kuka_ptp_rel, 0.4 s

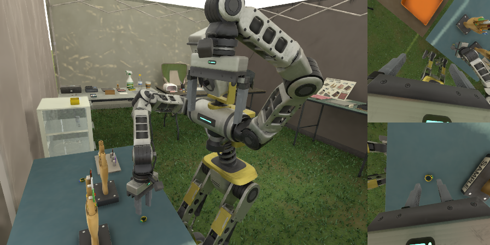R joints 105 -11 -122 68 -60 66 134, 449 88 62, -1 0 -100, 92 40 -1, 40. L joints 163 35 -142 65 -42 115 -149, 390 330 477, 0 0 -100, 28 -96 0, 110. Torso joints 360. Base. Camera 716 672 612, -55 -76 -33, -82 57 5

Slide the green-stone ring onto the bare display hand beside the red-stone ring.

R: PTP_REL {A1 -0.54, A2 -0.09, A3 -0.24, A4 0.12, A5 -0.73, A6 -0.54, A7 1.73}
L: PTP_REL {A1 0.03, A2 0.13, A3 -0.03, A4 0.31, A5 -0.02, A6 -0.18, A7 0.11}
SET_torso({t1 1.1})
